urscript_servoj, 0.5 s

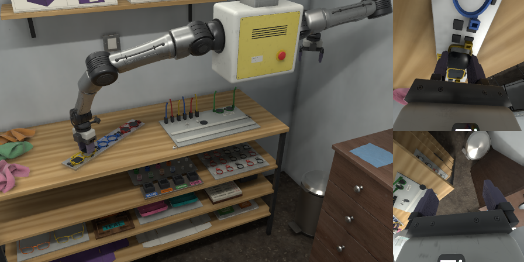R joints 53 111 -79 129 85 -64 56, 241 -520 306, 0 0 -100, -57 -82 0, 94. L joints 28 80 -83 71 102 -36 -75, 268 684 44, 0 0 -100, -85 -53 0, 41. Torso joints 499. Base. Camera -1198 810 959, 78 -36 -51, -42 -91 0
servoj([0.9228, 1.9398, -1.3755, 2.2588, 1.4796, -1.1093, 0.9712]) # right
rq_move(0) # right
servoj([0.4972, 1.3993, -1.4535, 1.2312, 1.7874, -0.6292, -1.3031]) # left
rq_move(144) # left
set_torso([0.499])
set_base([0.000, 0.000, 0.0000])

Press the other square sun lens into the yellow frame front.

servoj([0.4725, 1.3772, -1.4483, 1.1971, 1.8378, -0.6083, -1.3314]) # left
rq_move(156) # left
set_base([0.000, 0.000, 0.0002])
